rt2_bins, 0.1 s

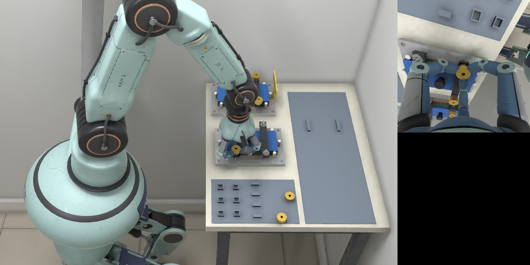R 300 61 48, 0 0 -100, -96 29 0, 20, tips 0 -19 132, 16 8 132, -15 8 132. Base. Camera 194 -843 1209, 0 64 -77, 100 -1 -1

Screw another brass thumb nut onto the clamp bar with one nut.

0 128 128 128 128 128 85 246 128 128 128 127 127 127 129 127 127 128 128 128
